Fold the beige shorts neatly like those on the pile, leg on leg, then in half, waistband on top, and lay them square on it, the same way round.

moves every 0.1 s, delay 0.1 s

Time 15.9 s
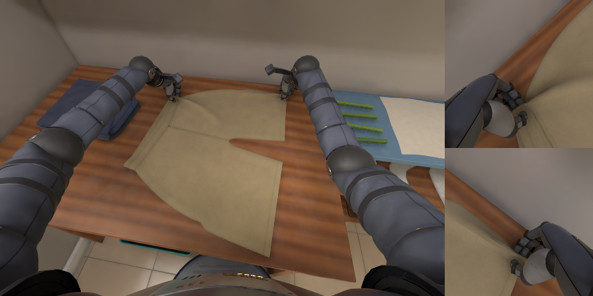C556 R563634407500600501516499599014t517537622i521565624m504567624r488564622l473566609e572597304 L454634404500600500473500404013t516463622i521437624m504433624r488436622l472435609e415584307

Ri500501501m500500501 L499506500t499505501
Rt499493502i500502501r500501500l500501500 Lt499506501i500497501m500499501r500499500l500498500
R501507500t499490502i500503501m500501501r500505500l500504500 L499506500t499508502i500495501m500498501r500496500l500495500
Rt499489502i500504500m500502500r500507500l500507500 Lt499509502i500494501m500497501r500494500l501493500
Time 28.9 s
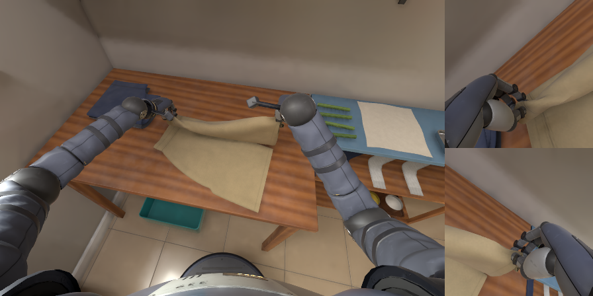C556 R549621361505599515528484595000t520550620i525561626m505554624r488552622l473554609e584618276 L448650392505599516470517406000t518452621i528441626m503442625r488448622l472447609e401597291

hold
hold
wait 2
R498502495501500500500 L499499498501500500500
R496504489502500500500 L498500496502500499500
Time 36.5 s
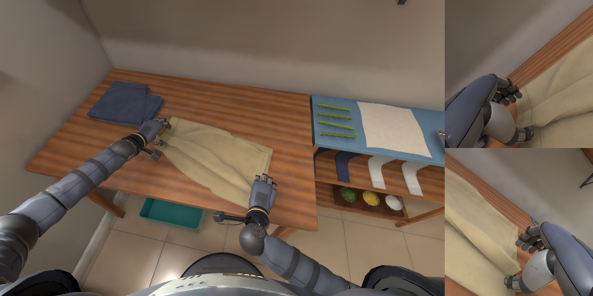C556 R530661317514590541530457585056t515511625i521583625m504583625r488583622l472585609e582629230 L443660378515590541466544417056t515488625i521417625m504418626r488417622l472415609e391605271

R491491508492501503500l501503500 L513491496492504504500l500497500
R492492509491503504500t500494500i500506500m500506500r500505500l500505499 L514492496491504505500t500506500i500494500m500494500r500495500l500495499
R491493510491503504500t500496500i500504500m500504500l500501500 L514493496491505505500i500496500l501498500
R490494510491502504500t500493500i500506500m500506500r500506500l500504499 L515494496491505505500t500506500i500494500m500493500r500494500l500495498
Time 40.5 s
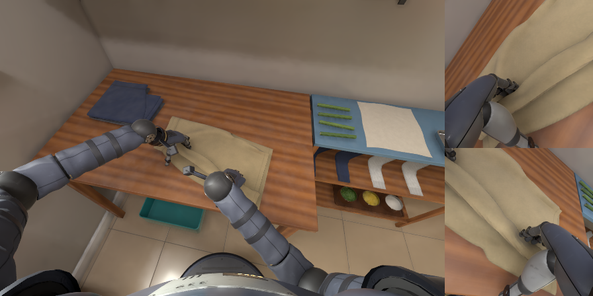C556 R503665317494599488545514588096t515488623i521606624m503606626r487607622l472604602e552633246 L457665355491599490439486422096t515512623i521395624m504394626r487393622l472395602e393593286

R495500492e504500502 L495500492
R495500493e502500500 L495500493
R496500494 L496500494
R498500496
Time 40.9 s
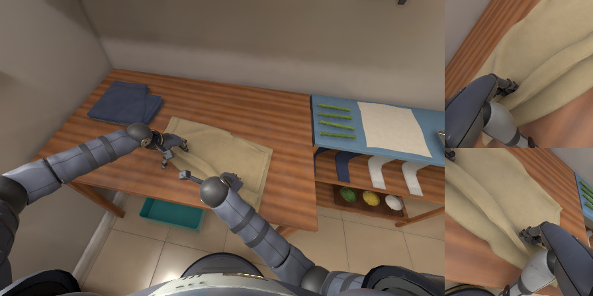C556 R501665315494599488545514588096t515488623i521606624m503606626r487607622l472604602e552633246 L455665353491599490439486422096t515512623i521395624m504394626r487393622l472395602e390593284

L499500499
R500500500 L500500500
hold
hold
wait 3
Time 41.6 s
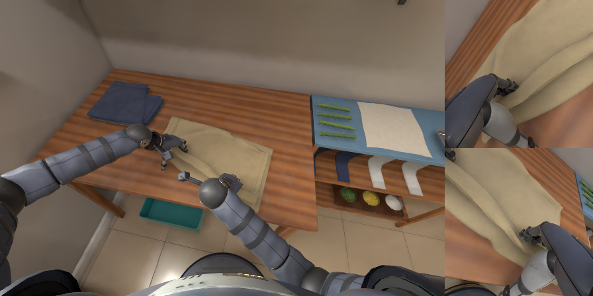C556 R501665314494599488545514588096t515488623i521606624m504606626r487607622l472604602e552633246 L454665352491599490439486422096t515512623i521395624m504394626r487393622l472395602e390593283

hold
R499500497 L498500497499499500500
R498500494 L497500495
R497500492 L496500493
R497500491 L495499492
R497500490499500501500 L494500491
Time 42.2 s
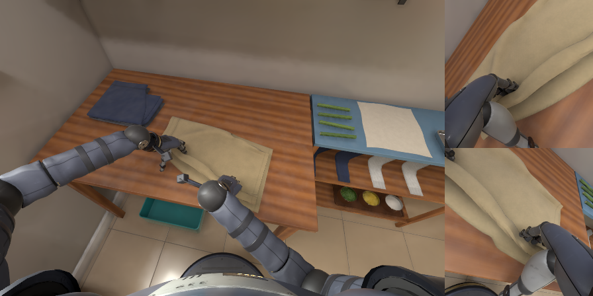C556 R500665311494599488545514588096t515488623i521606624m504606626r487607622l472604602e552633244 L453665350491599489439485422096t515512623i521395624m504394626r487393622l472395602e388592281

R497500490 L494500491
R497500489500500500500 L494500490
R496500488 L494500490
R496500488 L493500489
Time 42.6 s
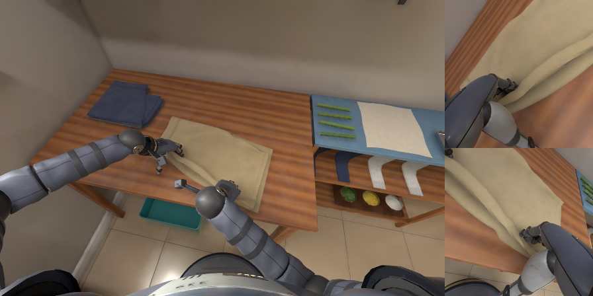C556 R498665307493599488545514588096t515488623i521606624m504606626r487607622l472604602e552633240 L450665345491599489440485422096t515512623i521395624m504394626r487393622l472395602e384591278

R496499487 L493499489
R496499487 L493500489
R496500487 L493500489
R496500487m501500499 L492499488
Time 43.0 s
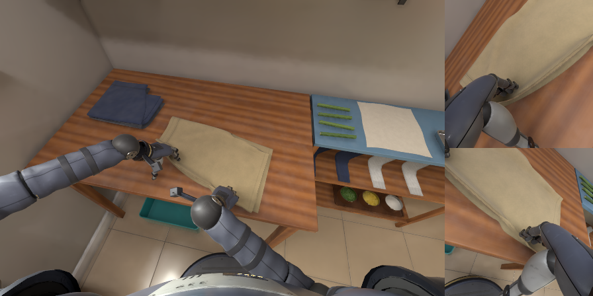C556 R496665301493599488545514588096t515488623i521606624m504606626r487607622l472604602e551633237 L447665341491599489439486422096t515512623i521395624m504394626r487393622l472395602e381590274

R496499487 L492498488
R496497487 L492497488
R496496487e500500496 L493496489
R497495489m500500501 L495495491
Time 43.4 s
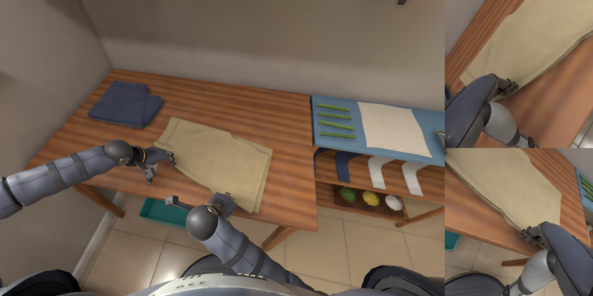C556 R495664296493599487545514588096t515488623i521606624m504606625r487607622l472604602e551633234 L444664336491599489440485422096t515512623i521395624m504394626r487393622l472395602e378588271

R498494492 L496495493
R498493494 L497493495
R498492495 L496492496
R498491496e499500503 L497490496
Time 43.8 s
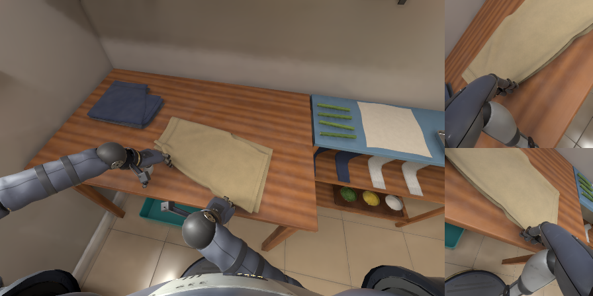C556 R493661292493599488545514588096t515488623i521606624m504606626r487607622l472604602e550633233 L442662333491599489439486422096t515512623i521395624m504394626r487393622l472395602e375585268

R499490496e500501507 L498490497
R500491498e500501506 L499491498
R500492499 L500492499
hold
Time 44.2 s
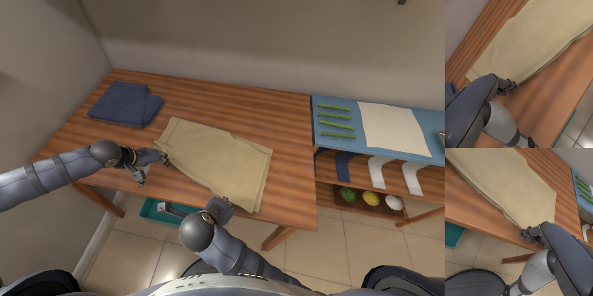C556 R493657291493599488545514588096t515488623i521606624m504606626r487607622l472604602e550633234 L441657331491599489440485422096t515512623i521395624m504394626r487393622l472395602e374583267

L500498500
R500500500
L500500500
L500500501
L500497510500498499500e502498506
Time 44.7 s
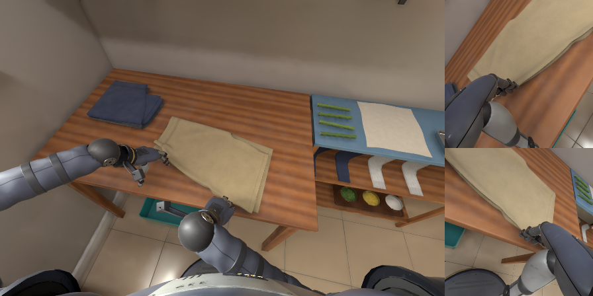C556 R493656290493599487545514588096t515488623i521606624m504606626r487607622l472604602e550633235 L441656331491599489439486422096t515512623i521395624m504394626r487393622l472395602e373582266

L500493519500496499500e505499511
R500500500 L500493523500495500500e507502513
L500494524500495500500
L499495525500495500500
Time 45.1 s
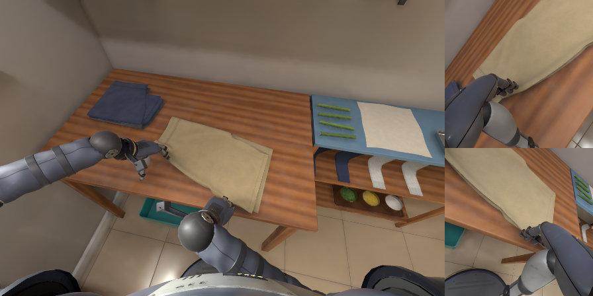C556 R493656290493599487545514588096t515488623i521606624m504606626r487607622l472604602e550633235 L441654340492599488444486418096t515512623i521395624m504394626r487393622l472395602e376583272

L498497525500495500500
L497499528501495500500
L496500531501494500500
L495501533500493500500
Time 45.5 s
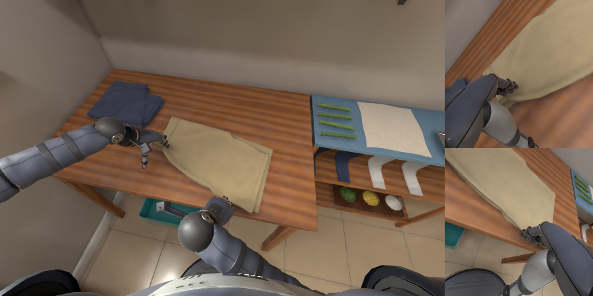C556 R493656290493599487545514588096t515488623i521606624m504606626r487607622l472604602e550633235 L440653350493599488450486415096t515512623i521395624m504394626r487393622l472395602e379584276

L494502534500494500500
L494503531500494500500
L494503526501494501500
L496504517501495501500
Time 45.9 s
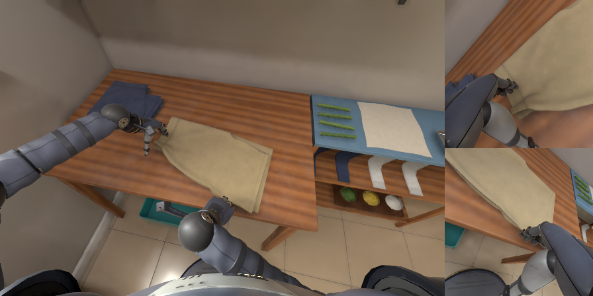C556 R493656290493599487545514588096t515488623i521606624m504606626r487607622l472604602e550633235 L437654366495599486459486410096t515512623i521395624m504394626r487393622l472395602e388587285

L497506509501496500500
L498511503
L499517500500499500500
L500518499
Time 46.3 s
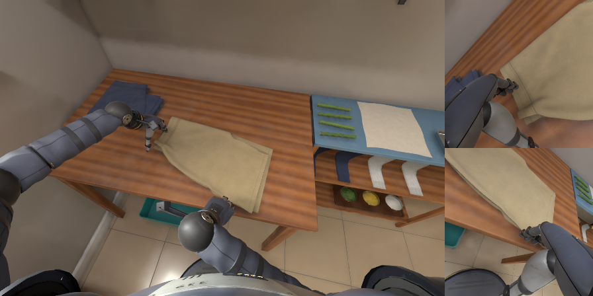C556 R493656290493599487545514588096t515488623i521606624m504606626r487607622l472604602e550633235 L436657369495599487464486408096t515512623i521395624m504394626r487393622l472395602e389589286

L499517499
L499511498e500501500
L498504496
L497500493
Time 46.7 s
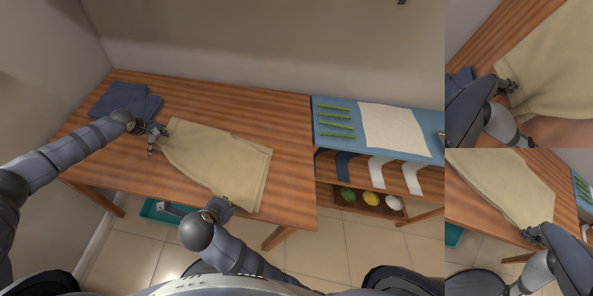C556 R493656290493599487545514588096t515488623i521606624m504606626r487607622l472604602e550633235 L436664369495599487464486408096t515512623i521395624m504394626r487393622l472395602e391591286

L497500490
L496500488
L496500487
L496500488
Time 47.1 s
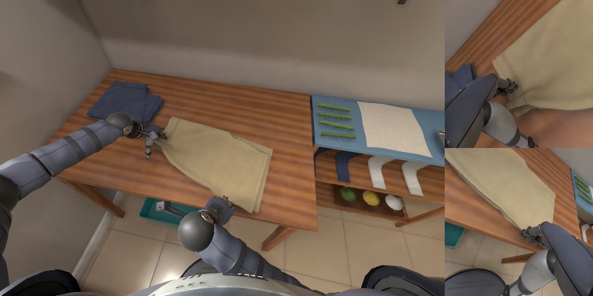C556 R493656290493599487545514588096t515488623i521606624m504606626r487607622l472604602e549633235 L434664364495599487464486408096t515512623i521395624m504394626r487393622l472395602e387590282

L496499489
L497499489
L497499490
L497499490
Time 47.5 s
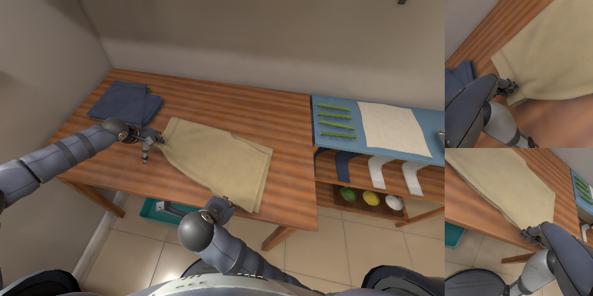C556 R493656290493599487545514588096t515488623i521606624m504606626r487607622l472604602e549633235 L433664360495599487464486408096t515512623i521395624m504394626r487393622l472395602e384589280

L496499490
L497499490
L496499489
L496498489
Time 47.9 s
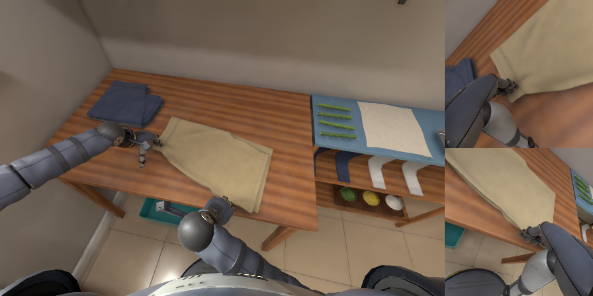C556 R493656290493599487545514588096t515488623i521606624m504606626r487607622l472604602e549633235 L431663356495599487464486408096t515512623i521395624m504394626r487393622l472395602e381588276

L495498489
L496498489
L497497489
L498493489
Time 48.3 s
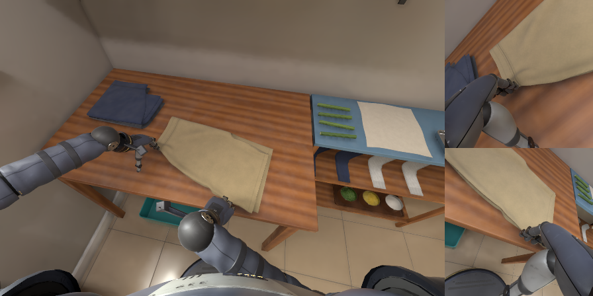C556 R493656290493599487545514588096t515488623i521606624m504606626r487607622l472604602e549633235 L429662351495599487464486408096t515512623i521395624m504394626r487393622l472395602e378586272

L499489488
L499483488
L499480489
L500486494
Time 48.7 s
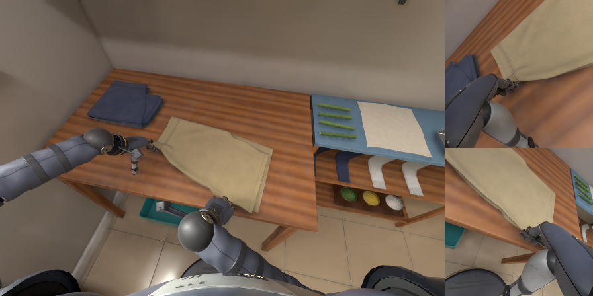C556 R493656290493599487545514588096t515488623i521606624m504606626r487607622l472604602e549633235 L428656345495599487464486408096t515512623i521395624m504394626r487393622l472395602e374582268

hold
hold
hold
R504497504500497500500t500501501i500499501m500499500r500499500 L505497501t500499500i500501500m500501499r500501500l500501501
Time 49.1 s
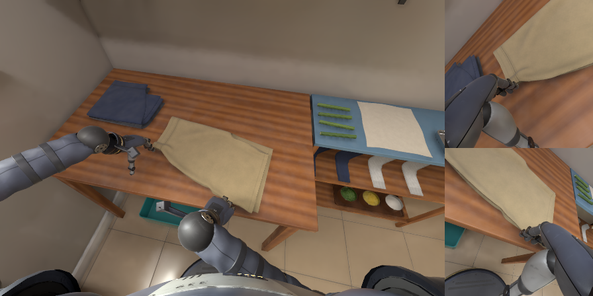C556 R493656290493599487545514588096t515488623i521606624m504606626r487607622l472604602e549633235 L428654344495599487464486408096t515512623i521395624m504394626r487393622l472395602e373581267

R509494509501494500500t500502501i500497501m500497500r500497500l500498501 L510494501501499500500t500498501i500502501m500503500r500503500l500502501
R513492513502491500500 L514493502502498500500
R515491514502490500500t500503501i500497501m500497500r500497500l500498501 L515492502502498500500t500497501i500501500m500504500r500503500l500502501
R516490515502489500500t500504501i500496501m499500500r500498500 L517491502502498499500t500493502i500501500m500501500r500502500
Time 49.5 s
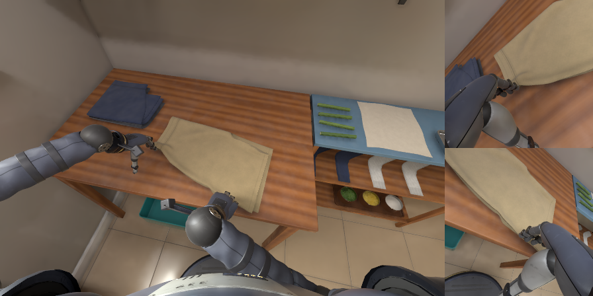C556 R497653295495599489535513593096t515490624i521603625m505604626r488604622l472602603e556634239 L433652345496599489466488407096t515510624i521397625m504397626r487396622l472397603e375582269

R516489517502488500500t500513503i500490502m500497500r500496500l501497502 L517490503t500496501i500503500m500502500r500503500l500500501
R517489518502487500500t500504501i500498500m499500500l501498501 L519489503502498500500t500494501i500503501r500503500l500503502
R519488519502487500500t500511502i500496501m500497500r500495500l500496502 L520489503502497500500t500487502i500507502m500504500r500505500l500505502e506502510
R520487520502486500500t500497499i500501499m500497500r500498500l500501500 L521489502502498499500t500498499i500504500m500505500l500503502
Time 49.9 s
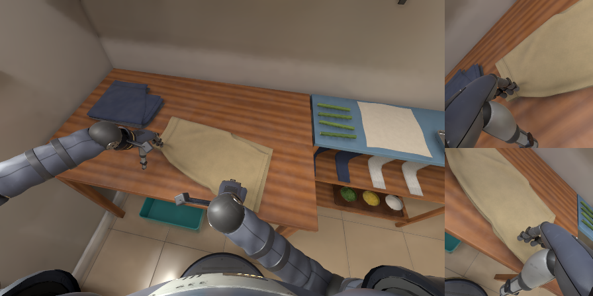C556 R504649301496599490520510597086t515498626i521596627m504602626r488600622l472600605e563633243 L440648346497600491468490406090t515505625i521400626m504399625r488399622l472399604e377584271

R520487520503486500500t500499499i500498499m500496500r500496500l500499500e529493518 L521488503502498499500t500500499i500502499r500505500l500502501
R519487520503486500500t500497498m500496500r500496500l500498501e529491517 L521488503502497500500m500505500l500502501
R519487520502486500500t500500499i500498500m500496500l500495502 L522488503502497500500t500499499i500502499m500505500r500505500l500501501
R520488520502486500500t500502500i500496500m500496500r500496500l500497501 L521489503502498499500t500497500i500504500m500505500l500502501
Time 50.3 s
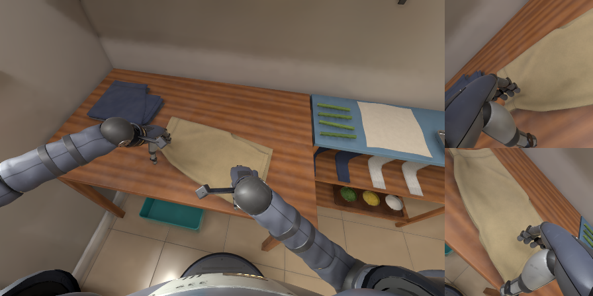C556 R513643311499600494496506600083t515498625i521595625m504597626r488595622l473596607e578629252 L450642347498600494473494404081t515501625i521404625m504405625r488405622l472404606e381587277

R519488519502486500500t500504500i500495500m500496500r500496500l500497501 L520489503502498499500t500491501i500505501m500501500r500504500l500505502
R518488518502487500500m500495500r500496500 L519489503502498500500t500497500i500503500m500503500r500503500l500503501
R517489517502488500500t500503500i500496500m500495500r500496500l499500500 L519490502502498500500t500493500i500504500m500502500r500504500l501505502
R516490515502489500500t500503500m500495500 L517491502502498499500t501483499i500509500m500505499
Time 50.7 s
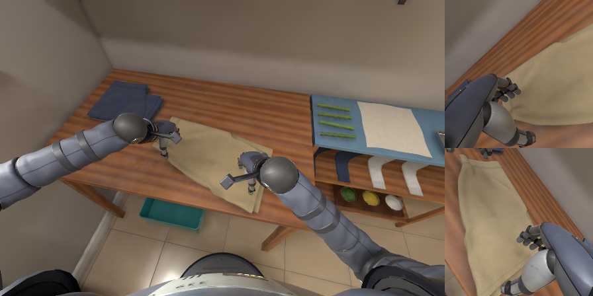C556 R522638320500600497475503597074t515502625i521590625m504592626r488590622l473589609e589624257 L459637349499600497476497403070t515495625i521410626m504409625r488410622l472408608e386589282

R515491514502490500500t500504500i500497500m500495500r500497500l499500500 L515491502t500499500i500504500m500504500r500503500l500503501
R513492513502491500500 L513493502501499500500t500495500i500504500m500504500
R510493511502493500500t500503500 L511494502501498500500t499508500i500498500l500501500
R506496506501496501500t500506500i500496500m500498500 L506497500501499500500m500501500
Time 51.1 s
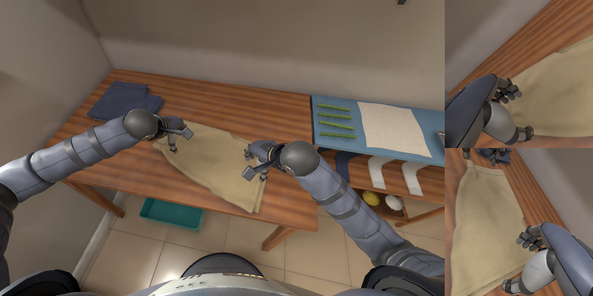C556 R528634326500600500461500592066t515506625i521587625m504587626r488587622l473586610e596620260 L465634350500600499478499402058t515488625i521416626m504414625r488413622l472411609e390591286

Rt500501500i500499500m500500499 L502499499
Rt500505500i500497500m500499500 L500500499
Rt500498500i500502500m500501500l499504499
hold
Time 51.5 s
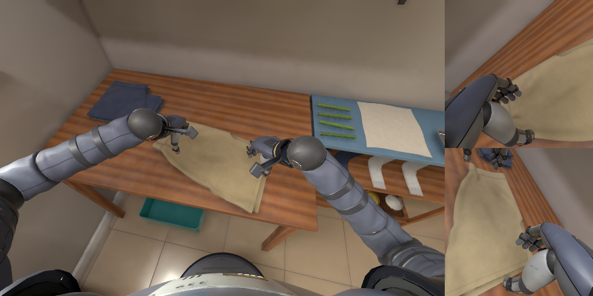C556 R529633327499600500459500591061t515509625i521585626m504586625r488587622l473586610e597619260 L467633349500600500478500402063t515492625i521414626m504414625r488413622l473411609e390591286

Ri500502500 B500500504
Rl500501500 B501500511
B502500520
R499500500l501499500 B502500527
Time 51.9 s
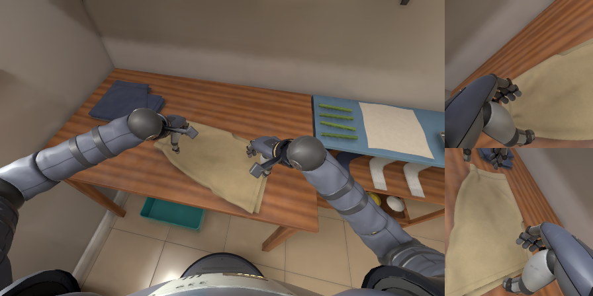C556 R529633327499600500459499591064t515507625i521586626m504586625r488587622l472590609e596619261 L466633350500600500478500402063t515492625i521414626m504414625r488413622l473411609e390591285

L498500500 B502500534
R499500500 B503500541
B504500548
R499500500 B505500554
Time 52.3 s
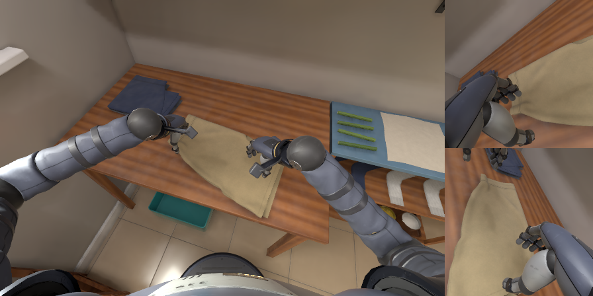C556 R529633327499600500459499591064t515507625i521586626m504586625r488587622l473589609e596619262 L466633350500600500478500402063t515492625i521414626m504414625r488413622l473411609e389591284

L499501500 B505500559
B505500564
B505500569
B506500573
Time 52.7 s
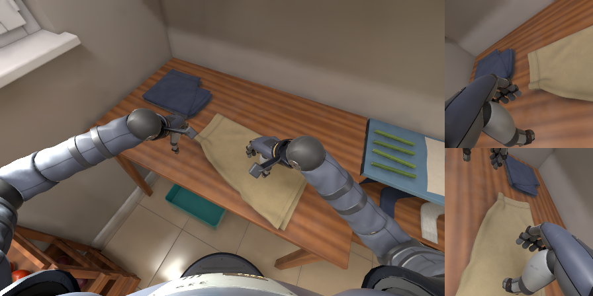C556 R528633327499600500459500591064t515507625i521586626m504586625r488587622l473589609e595619263 L466633349500600500478500402063t515492625i521414626m504414625r488413622l473411609e388591282

B506500576
R499500500 B506501578
B506501580
B506501581
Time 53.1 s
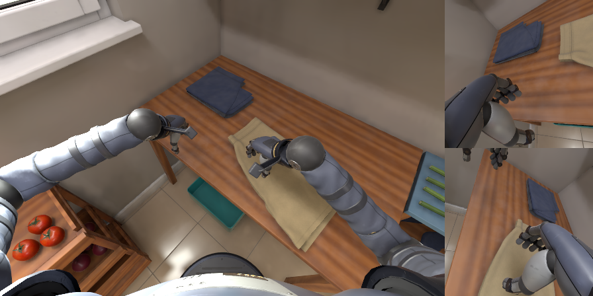C556 R528633327499600500459500591064t515507625i521586626m504586625r488587622l473589609e596619260 L466633349500600500478500402063t515492625i521414626m504414625r488413622l473411609e390591285

B506501582
B507501581
B507501580
B506501578
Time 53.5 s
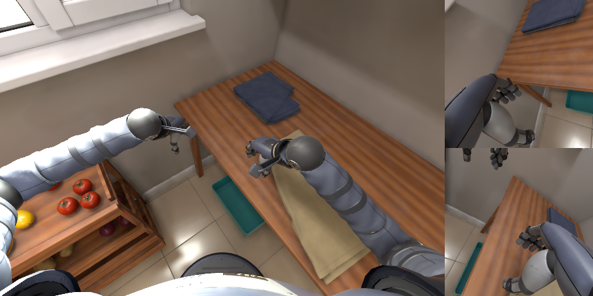C556 R528633327499600500459500591064t515507625i521586626m504586625r488587622l473589609e596619260 L466633349500600500478500402063t515492625i521414626m504414625r488413622l473411609e390591285

B505501575
B505501571
B505501567
B505501563
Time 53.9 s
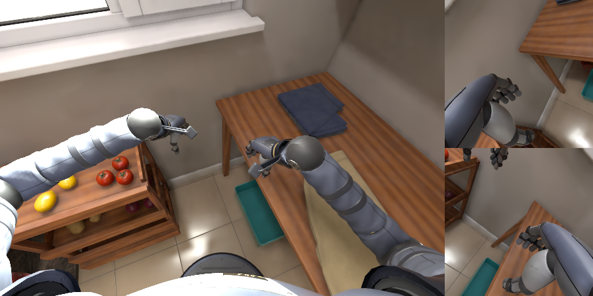C556 R528633327499600500459500591064t515507625i521586626m504586625r488587622l473589609e596619260 L466633349500600500478500402063t515492625i521414626m504414625r488413622l473411609e390591285

B505501558
R501500500 B504501552
B503501545
B503501539
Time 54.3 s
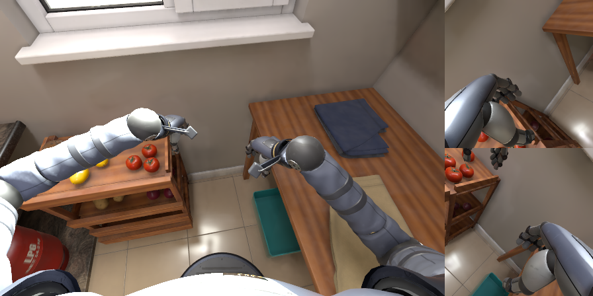C556 R528633327499600500459500591064t515507625i521586626m504586625r488587622l473589609e596619260 L466633349500600500478500402064t515492625i521414626m504414625r488413622l473411609e390591285

L501499500 B502500532
B502500525
R501500500 L501500500 B501500517
L501500500 B501500510
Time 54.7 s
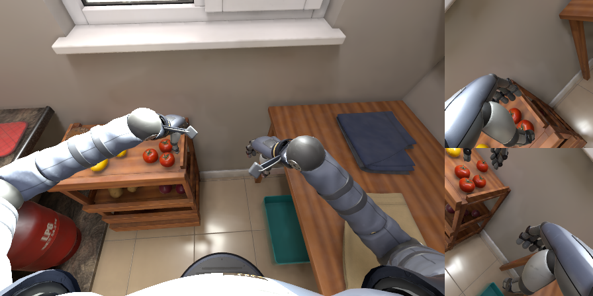C556 R529633327500600500459500591064t515507625i521586626m504586625r488587622l473589609e597619260 L466633350500600500478500402064t515492625i521414626m504414625r488413622l473411609e390591285

hold
hold
R501500500
hold
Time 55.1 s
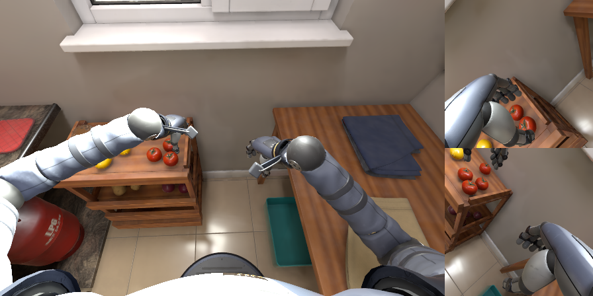C556 R529633327499600500459500591064t515507625i521586626m504586625r488587622l473589609e597619260 L466633350500600500478500402064t515492625i521414626m504414625r488413622l473411609e390591286

hold
hold
Le504511495
Le510523490
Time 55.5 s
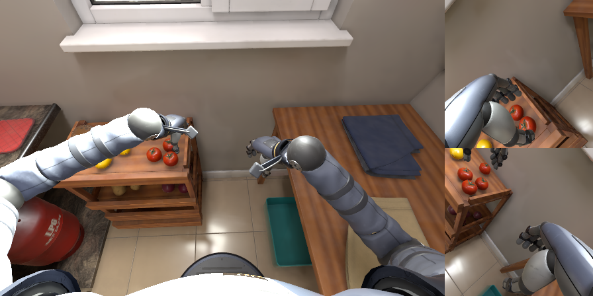C556 R529633327499600500459500591064t515507625i521586626m504586625r488587622l473589609e597619260 L466633350500600500478500402064t515492625i521414626m504414625r488413622l473411609e390591286

Le514529487
Le516529487
L500500500e519528487
Le522528486
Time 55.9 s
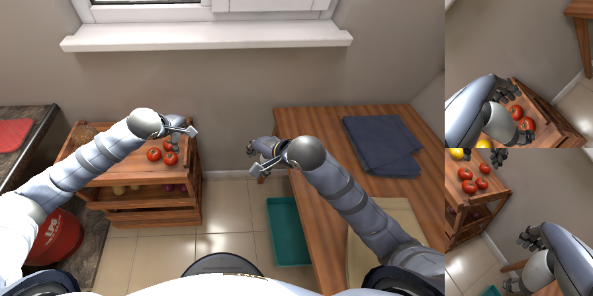C556 R529633327499600500459500591064t515507625i521586626m504586625r488587622l473589609e597619260 L466633350500600500478500402064t515492625i521414626m504414625r488413622l473411609e398605279

Le524527486
Le526526486
Le521519490
hold
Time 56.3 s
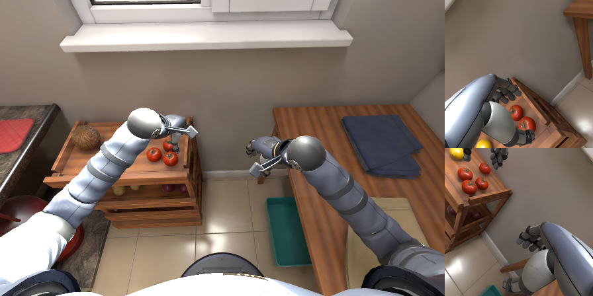C556 R529633327499600500459500591064t515507625i521586626m504586625r488587622l473589609e597619260 L466633350500600500478500402064t515492625i521414626m504414625r488413622l473411609e406614274

hold
hold
B505500500
L500500500 B517500500
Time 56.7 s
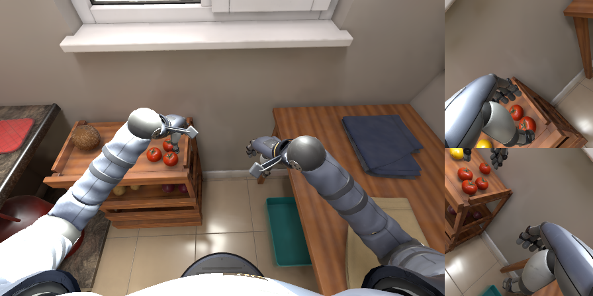C555 R529633327499600500459499591064t515507625i521586626m504586625r488587622l473589609e597619260 L466633350500600500478500402064t515492625i521414626m504414625r488413622l473411609e409616274

B531500499
B543500497
B552500497
B558500497
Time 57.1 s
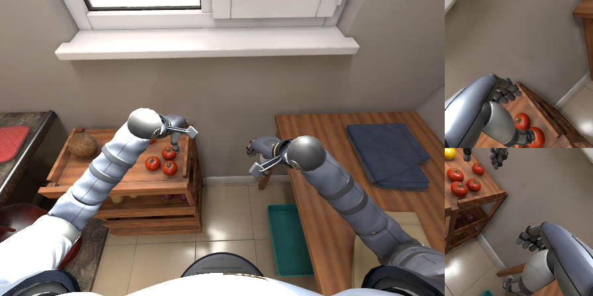C556 R529633327499600500459499591064t515507625i521586626m504586625r488587622l473589609e597619257 L466633350500600500478500402064t515492625i521414626m504414625r488413622l473411609e409616271

B558499498
B554499498
B546500501
B535500502
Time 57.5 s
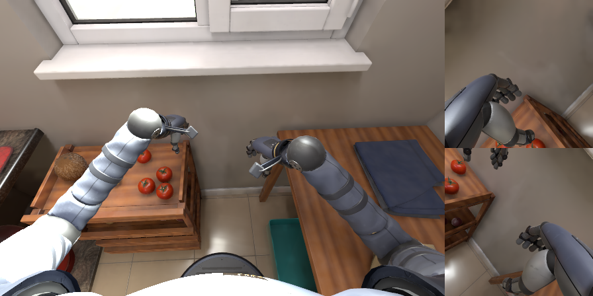C556 R529634326499600500459500591064t515507625i521586626m504586625r488587622l473589609e597619256 L466634349500600500478500402064t515492625i521414626m504414625r488413622l473411609e408616270

B521500500
B507500498
B500500490
B500500477
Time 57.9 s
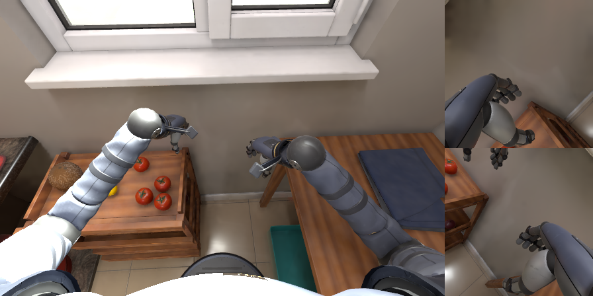C556 R529633327499600500459500591064t515507625i521586626m504586625r488587622l473589609e597619260 L466633350500600500478500402064t515492625i521414626m504414625r488413622l473411609e409616273

B502500462
B503500449
R502501502 L502501502 B504500439
B504499433
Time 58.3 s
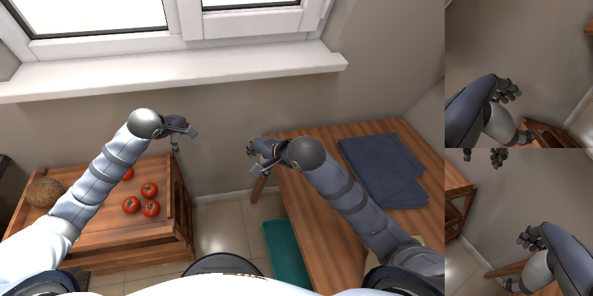C556 R529633326500600500459500591064t515507625i521586626m504586625r488587622l473589609e596619261 L466634349500600500478500402064t515492625i521414626m504414625r488413622l473411609e407616270

B504499430
B504499431
R500500500 B504500436
B504500444
